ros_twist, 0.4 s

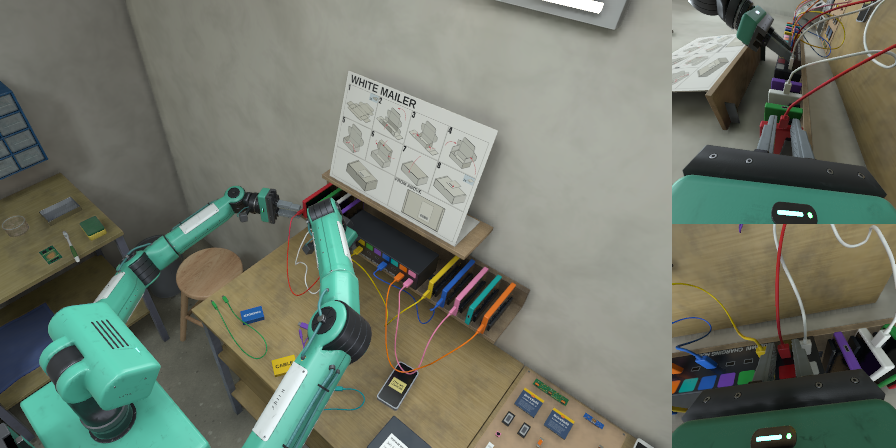R 778 83 272, 45 0 -89, -1 100 0, 24. L 779 306 270, 45 -89 0, 0 0 -100, 21. Base. Camera 72 -541 1256, 52 50 -69, 69 -73 -1

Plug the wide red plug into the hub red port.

right_twist: {linear: {x: 0.009, y: -0.003, z: -0.003}, angular: {x: 0.02, y: -0.01, z: 0.00}}
right_gripper: {position: 0.030}
left_twist: {linear: {x: 0.012, y: -0.002, z: -0.001}, angular: {x: 0.00, y: -0.02, z: 0.04}}
left_gripper: {position: 0.026}
cmd_vel: {linear: {x: 0.000, y: 0.000}, angular: {z: 0.000}}
